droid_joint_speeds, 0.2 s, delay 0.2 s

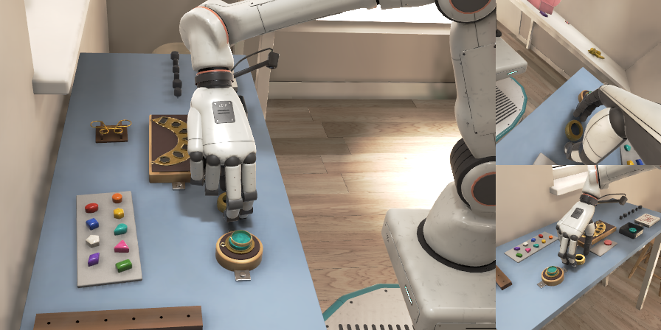R joints 11 15 98 3 100 -152, 528 26 23, -1 0 -100, -18 98 0, 61, tips 21 25 177, 33 108 178, 9 108 178, -14 57 94, -30 56 85. Torso joints 292. Base. Camera 596 865 684, -9 -81 -57, -100 6 8

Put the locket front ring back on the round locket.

[0.00, 0.00, 0.00, 0.00, 0.01, 0.00, 0.56, -0.001, 0.010, 0.000, 0.000, -0.005, 0.001, 0.000, -0.005, 0.001, 0.000, 0.000, 0.000, 0.000, 0.000, 0.000, -0.001, 0.000, 0.000, 0.00]
